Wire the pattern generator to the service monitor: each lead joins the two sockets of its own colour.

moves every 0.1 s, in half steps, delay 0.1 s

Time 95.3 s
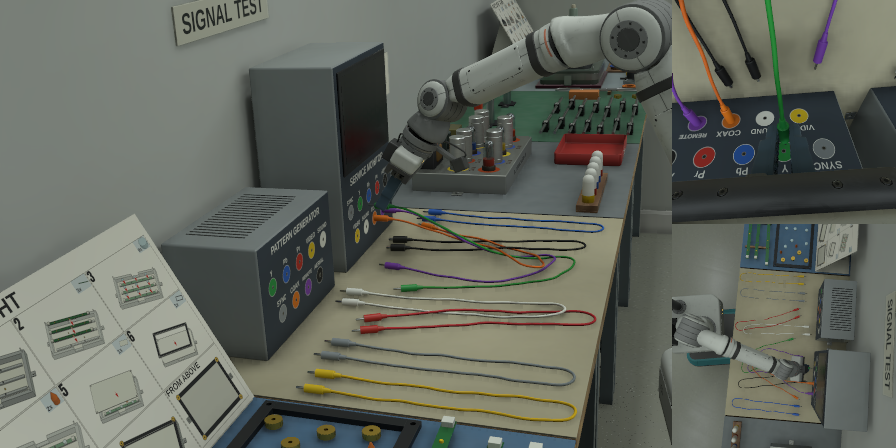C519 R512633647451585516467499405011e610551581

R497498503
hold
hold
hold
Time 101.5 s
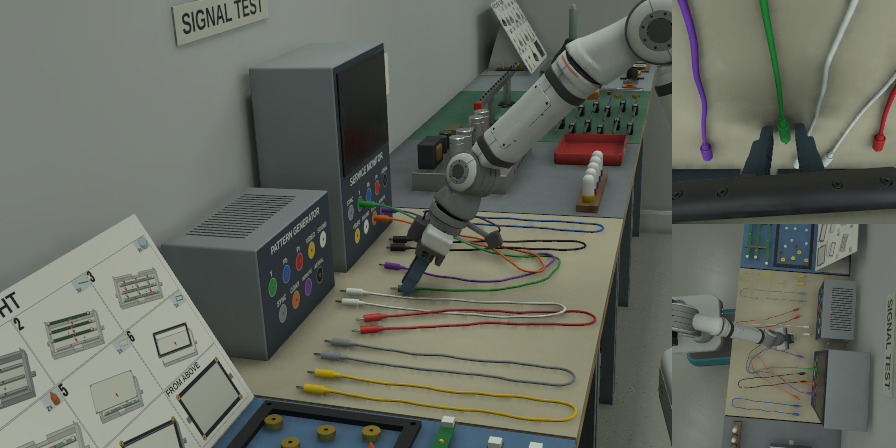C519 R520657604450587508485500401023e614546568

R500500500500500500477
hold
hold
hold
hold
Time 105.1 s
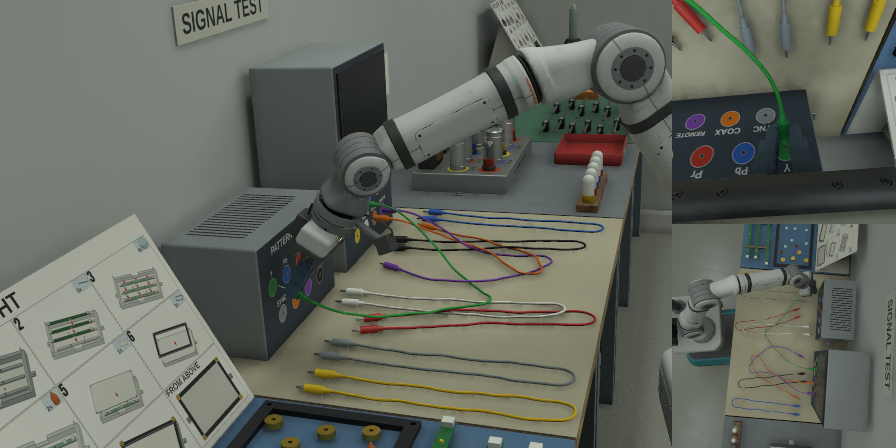C519 R475634554452586517466500406011e592555549

R493502504
R494498502
R496496501
R498494501
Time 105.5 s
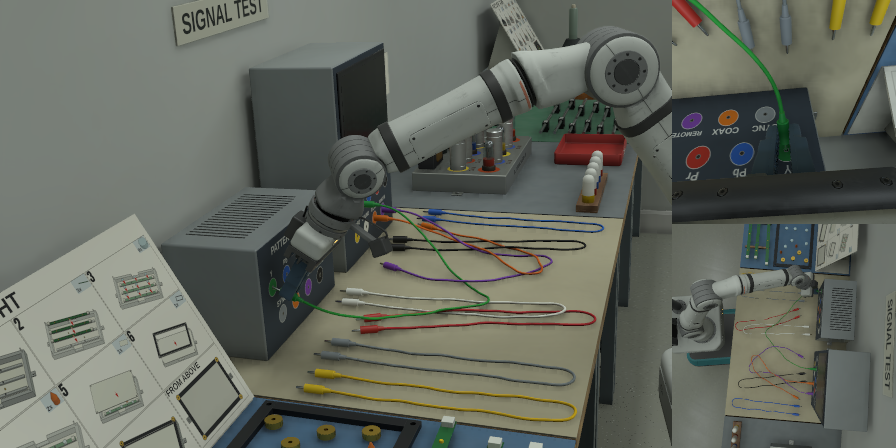C519 R474635554452586517466500406011e591556549

R500490500
R500486500
R498484501
R496484501
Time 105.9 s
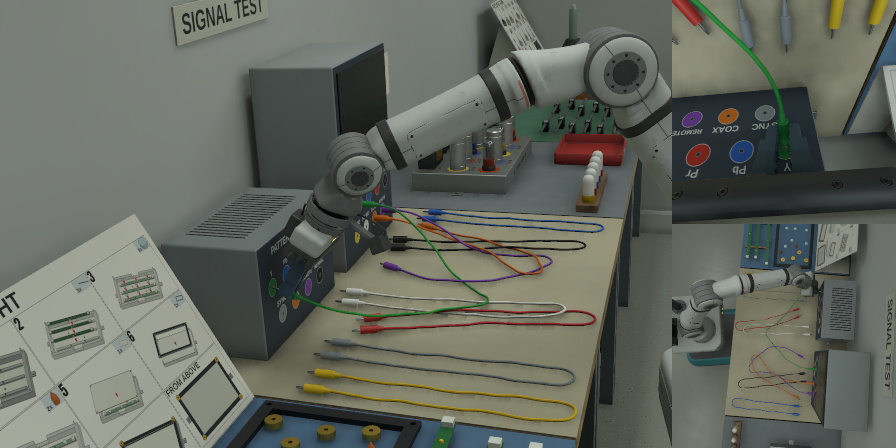C519 R474634554453586517466500406011e591556549

R494486502
R494492502
R494498502
hold
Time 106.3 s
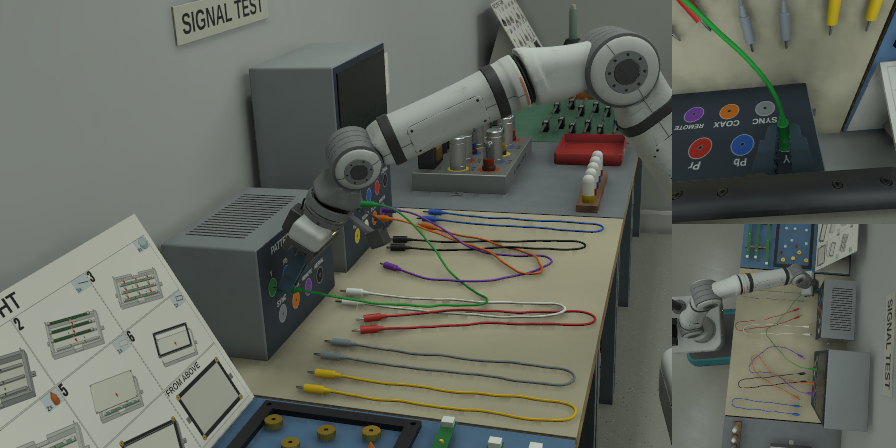C519 R473632554453586517466500406011e591556549

R496500501
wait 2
R502500499499500498500
R508502498499500496500
R513502494498502492500
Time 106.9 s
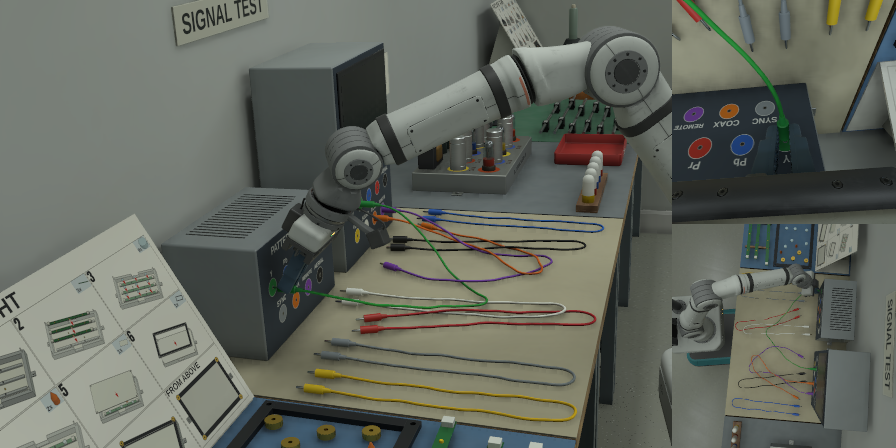C519 R473632554453587517466500406011e591556549

R515502494498502492500
hold
R504500499499500498500
R500498500
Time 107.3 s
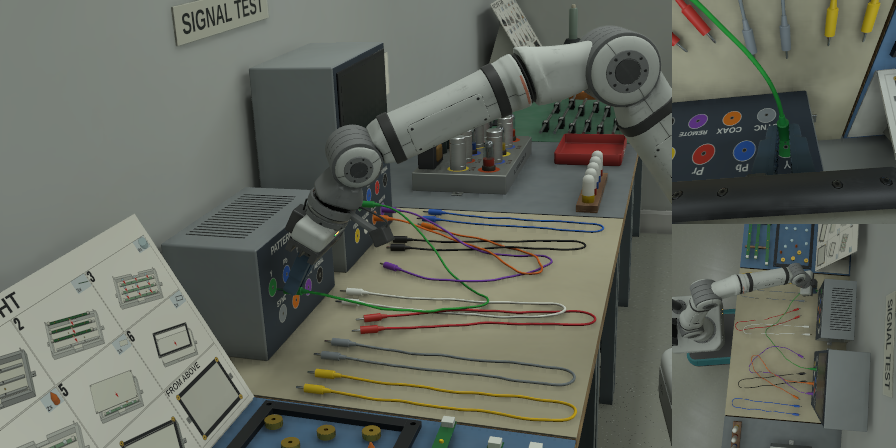C519 R476633553456588516465500406011e591556549

hold
hold
R498498501501500502500
R497496503501500504500
R493496504
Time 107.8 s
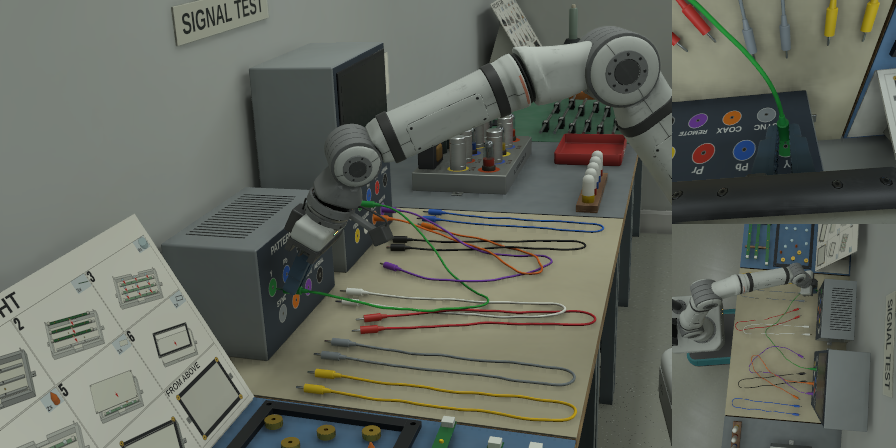C519 R475632553456588516465500406011e591556549

R489498505
R485500504
R483500505
R481500507
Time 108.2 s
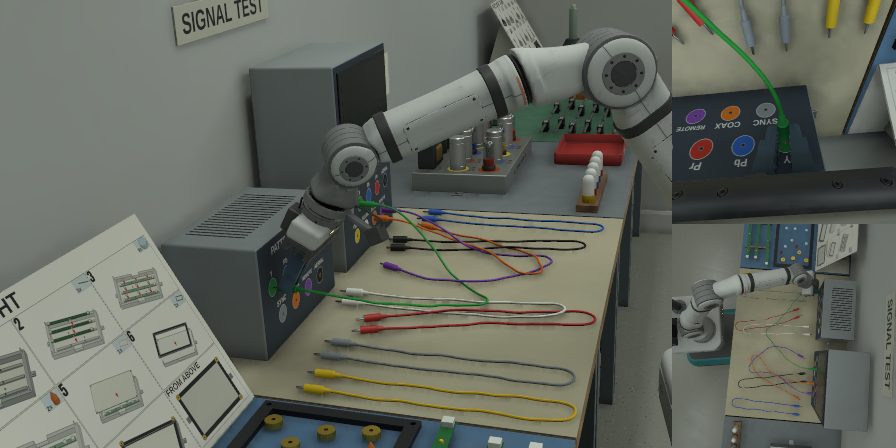C519 R473632554455588516465500406011e590557549

R479500508
R479500508
R475500509
hold
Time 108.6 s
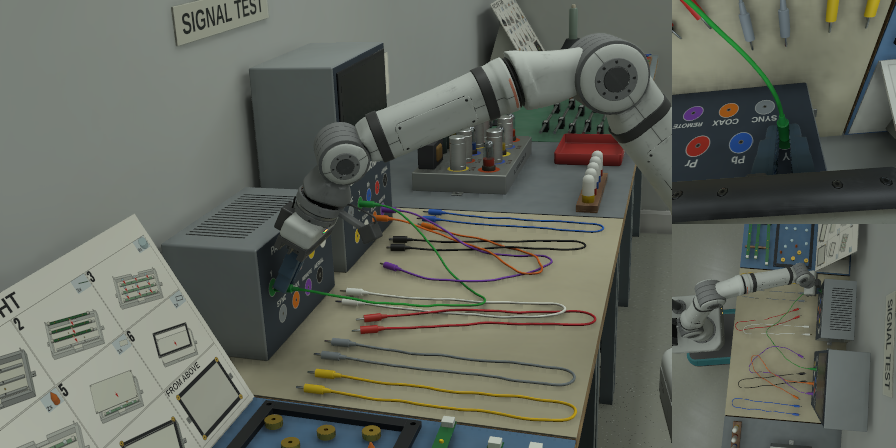C519 R472632555457589516465500406011e587558550

R483500507
R495500504
R502500499
hold
